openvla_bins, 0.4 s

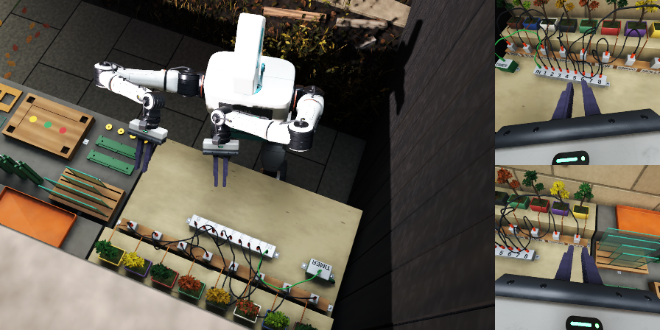R -388 8 1638, -26 88 39, -93 -33 13, 19. L -102 67 1685, -4 93 36, -100 -4 -1, 19. Base. Camera 1793, 2 -39 -92

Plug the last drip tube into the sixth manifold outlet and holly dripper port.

141 82 103 128 128 128 37 138 92 103 128 128 128 39 128 128 128
